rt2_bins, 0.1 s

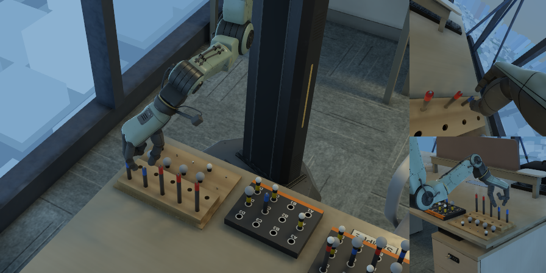R 582 163 114, 6 -2 -100, 96 -26 7, 14, tips 20 33 148, 21 79 150, 8 53 89, -13 48 80. Camera 1146 1079 1204, -47 -56 -68, -76 64 0

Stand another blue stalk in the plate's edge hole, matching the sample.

0 128 128 122 128 128 128 228 128 130 128 128 128 128 128 128 128 128 128 128
